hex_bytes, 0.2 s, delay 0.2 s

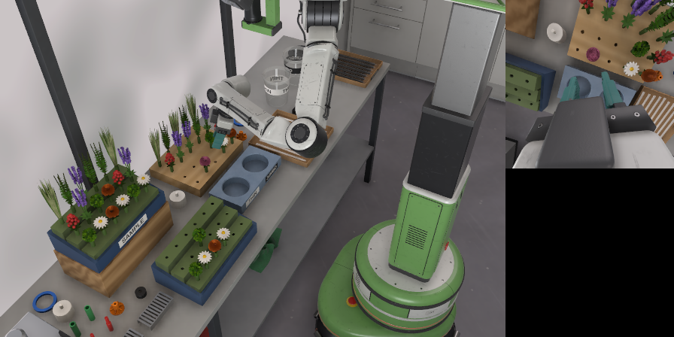R -179 1239 1409, -34 94 0, 1 1 100, 44. Base. Camera 2192, -3 70 71, 100 5 0

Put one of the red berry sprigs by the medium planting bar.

8A2A5F7FB76C7FE992883800800800
